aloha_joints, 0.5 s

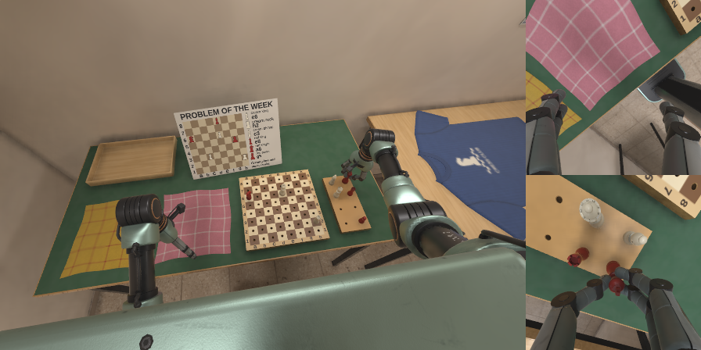R joints 26 24 54 24 -80 -44, 541 -445 80, 6 3 -100, 86 50 7, 3, tips 0 -10 144, 12 10 146, -12 9 146. L joints -11 -2 122 -2 -111 43, 346 231 158, 0 0 -100, -72 -70 0, 126, tips 0 75 145, 12 -74 147, -12 -74 147. Torso joints 861. Base. Head -9 57. Camera 122 -12 829, 53 -8 -84, -15 -99 0
[-0.193, -0.032, 2.122, -0.035, -1.929, 0.753, 1.00, 0.000, 0.075, 0.145, 0.012, -0.074, 0.147, -0.012, -0.074, 0.147, 0.459, 0.417, 0.945, 0.423, -1.397, -0.770, 0.02, 0.000, -0.010, 0.144, 0.012, 0.010, 0.146, -0.012, 0.009, 0.146, 0.861, 0.000, 0.000, 0.000, -0.149, 0.999]

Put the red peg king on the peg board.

[-0.193, -0.032, 2.122, -0.035, -1.929, 0.753, 1.00, 0.000, 0.075, 0.145, 0.012, -0.074, 0.147, -0.012, -0.074, 0.147, 0.430, 0.452, 1.095, 0.453, -1.513, -0.725, 0.00, 0.000, -0.001, 0.140, 0.012, 0.003, 0.143, -0.012, 0.002, 0.143, 0.861, 0.000, 0.000, 0.000, -0.149, 0.999]
